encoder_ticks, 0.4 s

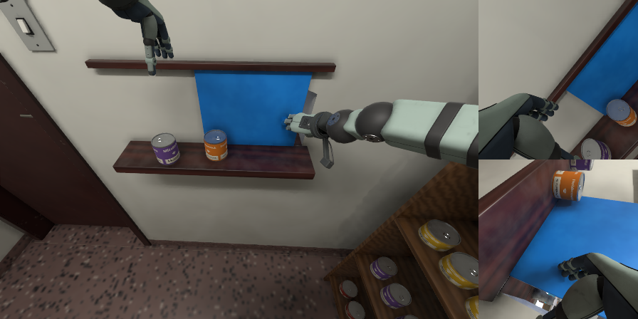R joints 140 31 37 102 21 9 -98, 635 -173 112, 66 -34 -67, 47 88 1, 81, tips 13 -10 103, 18 89 104, 4 86 106, -11 90 102. L joints 162 7 28 63 51 -55 -34, 547 182 341, 0 0 -100, -100 0 0, 81, tips 13 10 103, 18 -89 104, 3 -89 105, -11 -90 102. Torso joints 769. Camera 135 2 475, 71 4 -70, 5 -100 0
3640,2399,2474,3205,2291,2151,930,81,13,-10,103,18,89,104,4,86,106,-11,90,102,3889,2125,2366,2765,2627,1422,1666,81,13,10,103,18,-89,104,3,-89,105,-11,-90,102,769

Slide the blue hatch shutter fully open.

3585,2280,2548,3145,2286,2137,957,81,13,-10,103,18,89,104,4,92,105,-11,90,102,3889,2126,2366,2766,2627,1423,1667,81,13,10,103,18,-89,104,3,-89,105,-11,-90,102,769
